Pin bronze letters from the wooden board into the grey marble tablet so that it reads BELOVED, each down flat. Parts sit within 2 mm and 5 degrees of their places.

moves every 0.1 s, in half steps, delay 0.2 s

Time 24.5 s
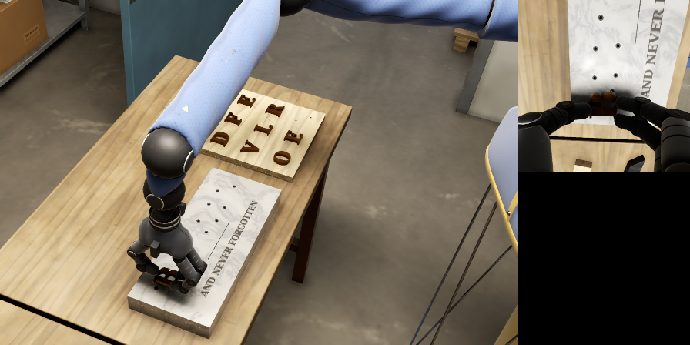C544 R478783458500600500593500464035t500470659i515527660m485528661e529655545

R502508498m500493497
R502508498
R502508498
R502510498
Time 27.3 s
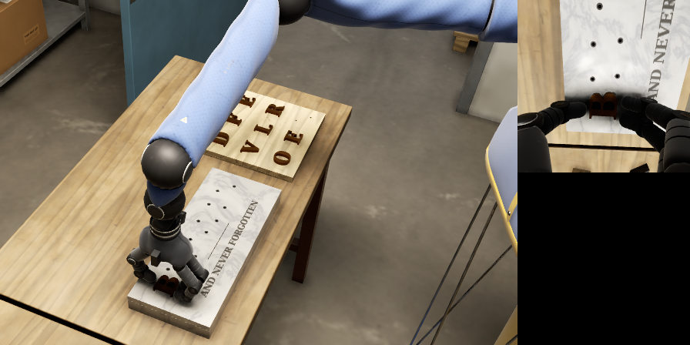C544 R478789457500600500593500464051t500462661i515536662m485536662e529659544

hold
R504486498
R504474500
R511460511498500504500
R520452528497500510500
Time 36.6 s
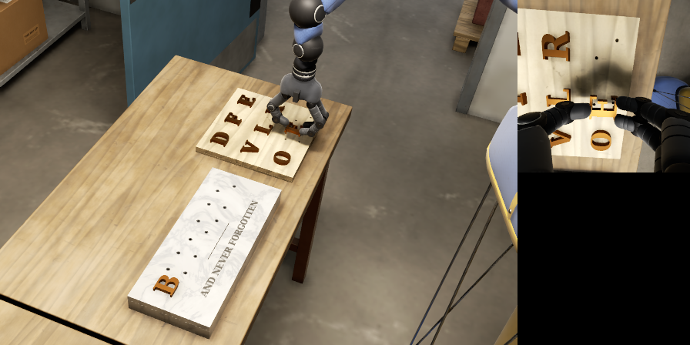C544 R550787596500600500594500465036t500470659i515527661m485527660e620653664

R492462479502500504500e494484496
R485454463505500512500
R473450442510500519500
R466452424510500527500
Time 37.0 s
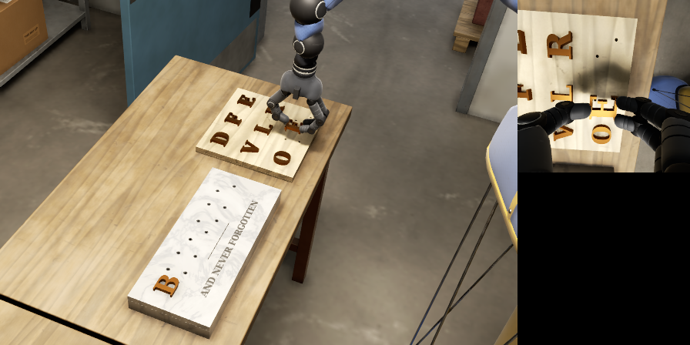C544 R549783594498600500594502465036t500470659i515527661m485527660e619651664

R459460413509500533500
R457468409507500536500e435494471
R456474407505500536500e431498465
R456476405501498534500e431502463
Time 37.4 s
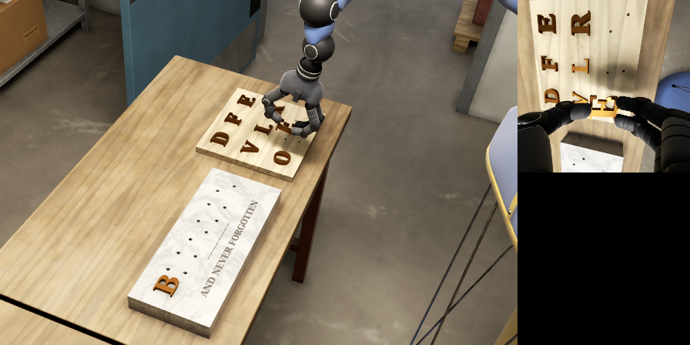C544 R541773579479598507591522466036t500470659i515527661m485527661e610649660

R456482405496498524500
R452482405493498517500
R452486407493498511500
R452488407492498505500e434500449
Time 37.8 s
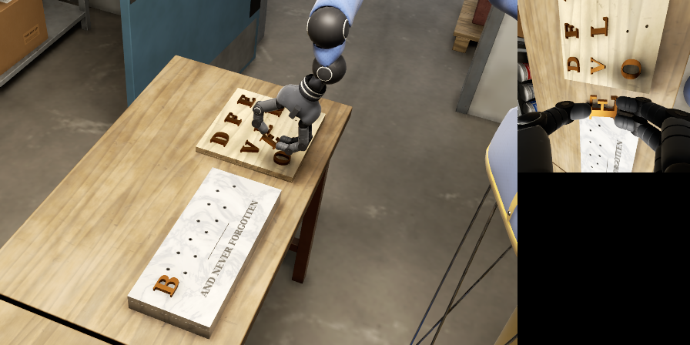C544 R531769559458590507584542467036t500470659i515527661m485527661e592648650

R452490405490498503500e438498449
R452490404490498503500e440502447
R454496407492496503500e448508448
R450492406490496503500e446506448
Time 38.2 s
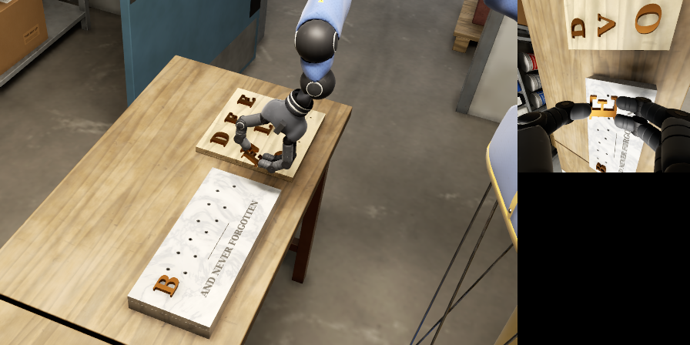C544 R520767539454589502583544465036t500470659i515527661m485527661e575647637

R452496407492498501500
R452500407492498497500
R448502406493498489500
R448502408497498482500e443498420
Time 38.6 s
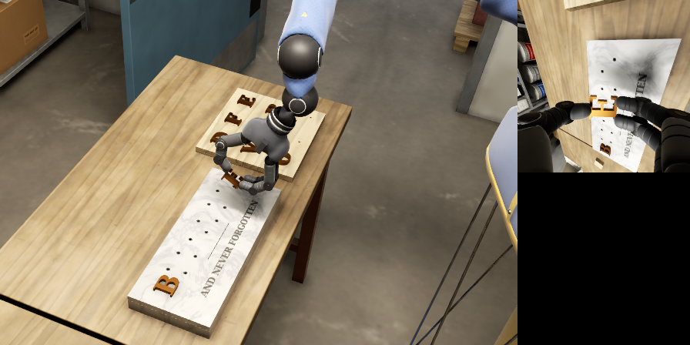C544 R509766518453588496583543464036t500470659i515527661m485527661e561647622

R448502406500498476500e438496405
R448506408502500470500e440502396
R448510406503500468500e441502384
R451516412505500467500
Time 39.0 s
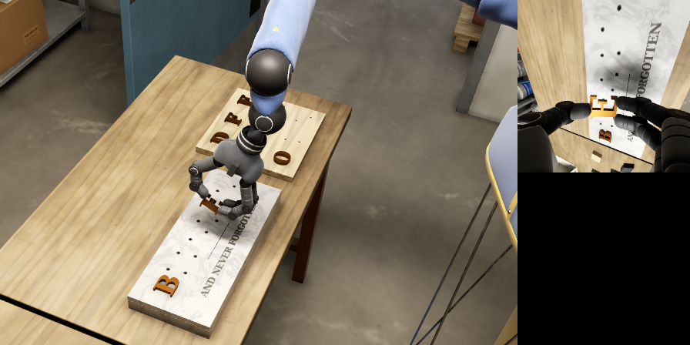C544 R498768498465593493588530464036t500470659i515527661m485527661e548647603

R455520419508500469500
R463522433508500473500
R474526448504500480500
R483526465503500488500
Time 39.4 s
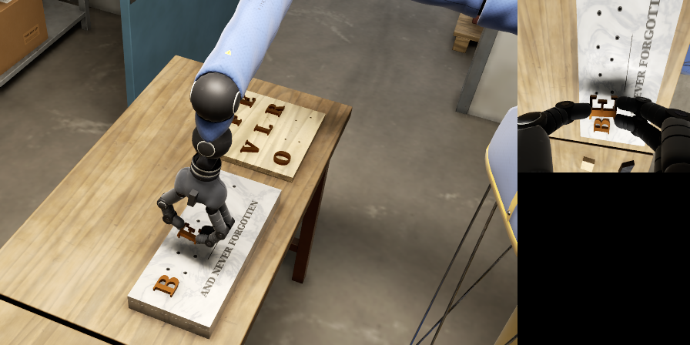C544 R488772479489599497593509464036t500470659i515527661m485527661e536649577

R493524485
R500518494502500500500
R502514500
R502510498500500502500
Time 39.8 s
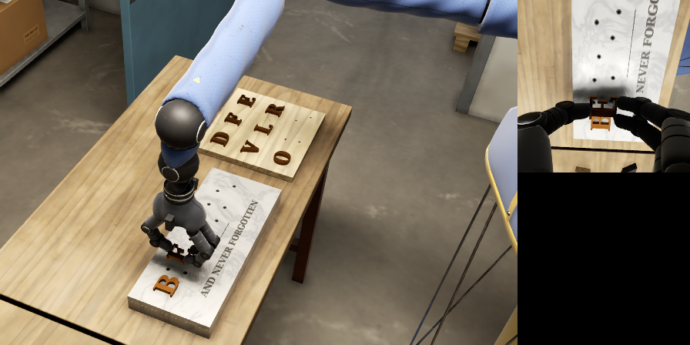C544 R484779471501600500594499465036t500470659i515527661m485527661e532654562

R502508498
R502506498
R502504498
R502502498
